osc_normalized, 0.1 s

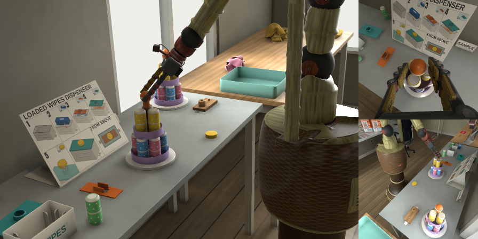R 565 293 275, 42 49 -76, 75 -66 0, 53. Camera -828 1301 901, 71 -59 -39, -65 -75 -5

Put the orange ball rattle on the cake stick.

[-0.052, -0.058, 0.090, 0.000, 0.000, 0.000, 0.19]
